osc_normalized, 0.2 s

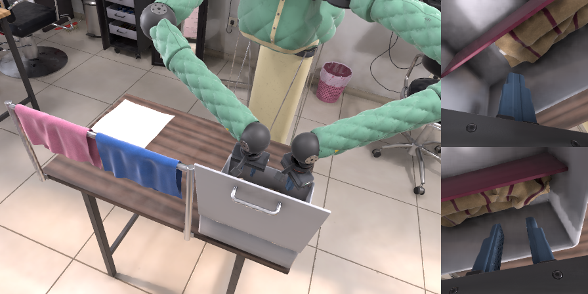R 655 287 860, -25 -12 -96, 29 -96 4, 30. L 610 430 851, -13 -6 -99, -49 -86 12, 0. Camera 1330 587 1653, -62 -38 -69, -60 80 10

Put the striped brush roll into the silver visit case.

[0.009, -0.032, -0.002, -0.023, -0.007, 0.014, 0.46, -0.005, -0.027, 0.005, -0.003, 0.039, 0.177, 0.96]
